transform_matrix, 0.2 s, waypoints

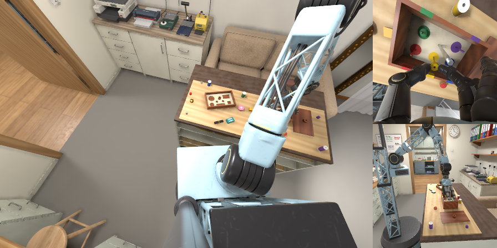R 475 -459 113, 0 -6 -100, 1 -100 6, 16, tips 0 -21 176, 30 110 168, 0 18 178, -30 110 168. Camera 2 200 951, 43 -2 -90, -5 -100 0
matrix: 1.000 0.008 -0.003 0.475 0.008 -0.998 -0.064 -0.459 -0.004 0.064 -0.998 0.113; gripper: 0.016; thumb: 0.000 -0.021 0.176; index: 0.030 0.110 0.168; middle: 0.000 0.018 0.178; ring: -0.030 0.110 0.168

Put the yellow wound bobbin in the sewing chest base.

matrix: 1.000 0.008 -0.002 0.475 0.008 -0.998 -0.066 -0.459 -0.002 0.066 -0.998 0.108; gripper: 0.001; thumb: 0.000 -0.018 0.174; index: 0.030 0.111 0.167; middle: 0.000 0.013 0.177
